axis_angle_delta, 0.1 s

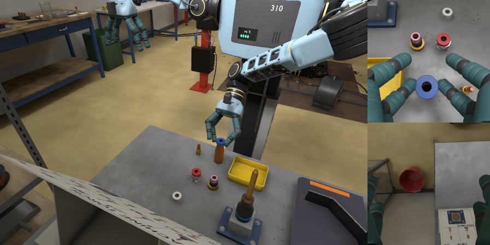R 365 -372 347, 0 0 -100, 0 100 0, 112, tips 19 -66 131, 19 66 131, -19 66 131, -19 -66 131. L 406 -13 109, 71 -1 -71, -1 -100 0, 38, tips 18 27 131, 19 -27 131, -19 -22 133, -19 19 132. Base. Camera 914 136 554, -71 -39 -59, -48 88 0

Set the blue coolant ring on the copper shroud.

right position: 0.0 0.0 0.0; rotation: 0.97 -0.23 0.02 0.1; thumb: 0.0 0.0 0.0; index: 0.0 0.0 0.0; middle: 0.0 0.0 0.0; ring: 0.0 0.0 0.0
left position: -0.2 0.0 -0.6; rotation: 0.30 0.95 0.11 0.1; thumb: 0.0 0.0 0.0; index: 0.0 0.0 0.0; middle: 0.0 0.6 -0.1; ring: 0.0 -0.8 -0.2
base: 0.0 0.0 0.0
